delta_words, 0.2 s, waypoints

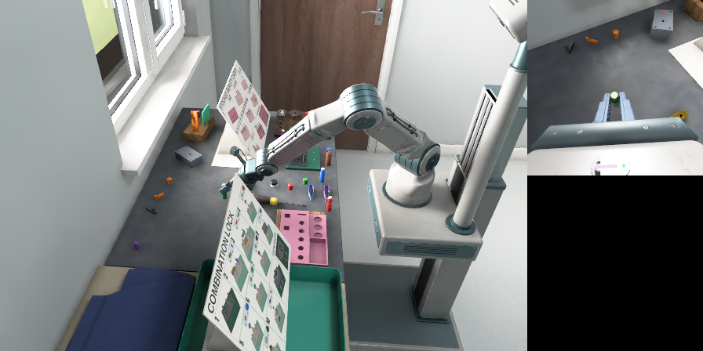R -134 934 1130, -64 71 30, 43 1 90, 15. Base. Camera 1005, 0 61 79, 100 0 0

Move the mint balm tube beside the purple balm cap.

R right 18 up 1 near 15 cw 1 close 15 B500500500
